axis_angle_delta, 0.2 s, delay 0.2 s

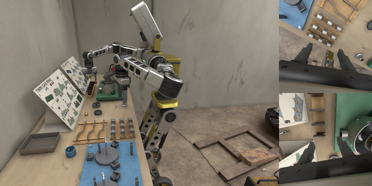R 519 -176 137, -1 0 -100, -98 -19 1, 62. L 289 310 205, 0 0 -100, 28 -96 0, 71. Base. Camera 321 1098 571, -14 -91 -40, -99 15 1

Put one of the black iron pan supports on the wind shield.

right position: 2.3 0.8 -3.4; rotation: -0.01 -0.03 -1.00 11.3
left position: 0.0 0.0 0.0
base: 0.0 0.0 0.0
